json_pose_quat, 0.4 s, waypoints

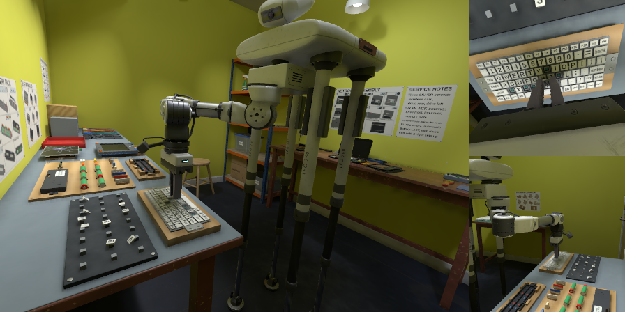R 589 53 43, 0 1 -100, 3 -100 -1, 14. Base. Camera 802 602 284, -59 -78 -21, -81 59 8
{"arm": {"position": [0.589, 0.053, 0.043], "rotation": [0.005, -1.000, -0.016, -0.002], "gripper": 0.014}, "base": [0.000, 0.000, 0.000]}

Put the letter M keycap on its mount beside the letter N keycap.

{"arm": {"position": [0.573, 0.035, 0.027], "rotation": [0.002, -1.000, 0.001, 0.002], "gripper": 0.009}}
